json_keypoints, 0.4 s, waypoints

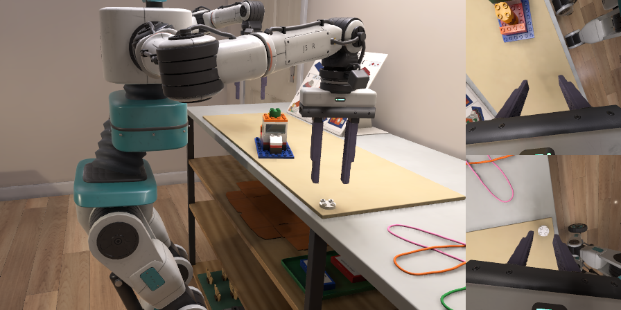R 336 -466 932, 0 0 -100, -95 30 0, 45. L 386 152 990, 0 0 -100, -96 28 0, 70. Base. Camera -67 -1140 1204, 28 91 -29, 96 -29 1
{"right": {"points": [336.1, -465.9, 1052.3, 367.2, -475.7, 932.3, 304.8, -455.9, 932.4]}, "left": {"points": [385.4, 152.0, 1110.5, 342.7, 164.8, 990.4, 428.6, 139.4, 990.6]}, "base": [0.0, 0.0, 0.000]}

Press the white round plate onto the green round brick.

{"right": {"points": [335.9, -465.3, 1012.9, 367.0, -474.5, 892.8, 304.2, -455.8, 893.0]}, "left": {"points": [385.3, 151.9, 1110.5, 342.7, 164.7, 990.4, 428.6, 139.4, 990.6]}, "base": [-0.1, 0.0, 0.000]}
